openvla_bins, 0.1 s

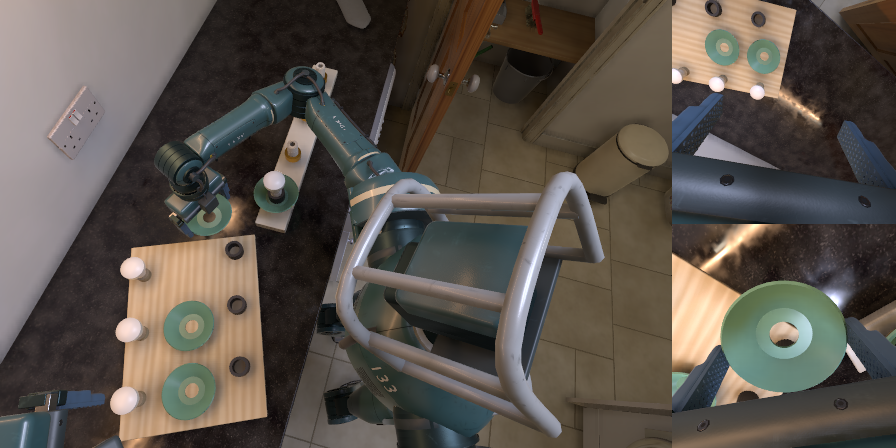R -291 -25 837, -9 38 92, 58 -73 36, 108. L -240 233 349, -7 38 92, 13 92 -37, 110. Base. Camera 903, 7 -39 -92

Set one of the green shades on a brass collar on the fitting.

138 111 135 129 132 141 243 128 128 128 128 128 128 255 128 128 128
